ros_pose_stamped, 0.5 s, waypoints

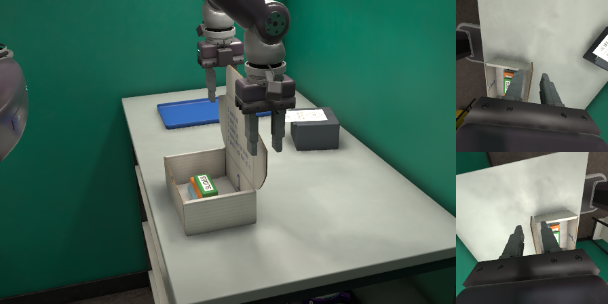R 555 -143 191, -1 0 -100, -100 0 1, 36. L 556 148 192, -1 1 -100, 100 0 -1, 36. Base. Camera 267 -947 585, 24 87 -43, 96 -28 -4
right_pose: {position: {x: 0.5551, y: -0.1434, z: 0.1910}, orientation: {x: 0.706, y: -0.708, z: -0.005, w: 0.005}}
right_gripper: {position: 0.0364}
left_pose: {position: {x: 0.5561, y: 0.1480, z: 0.1924}, orientation: {x: -0.707, y: -0.707, z: -0.001, w: 0.005}}
left_gripper: {position: 0.0358}
base: {forward: 0.0000, left: 0.0000, turn_left: 0.000}

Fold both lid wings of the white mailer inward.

right_pose: {position: {x: 0.5551, y: -0.1434, z: 0.1890}, orientation: {x: 0.706, y: -0.708, z: -0.004, w: 0.003}}
right_gripper: {position: 0.0004}
left_pose: {position: {x: 0.5555, y: 0.1473, z: 0.1905}, orientation: {x: -0.705, y: -0.709, z: 0.002, w: 0.003}}
left_gripper: {position: 0.0000}
base: {forward: 0.0000, left: 0.0002, turn_left: 0.000}
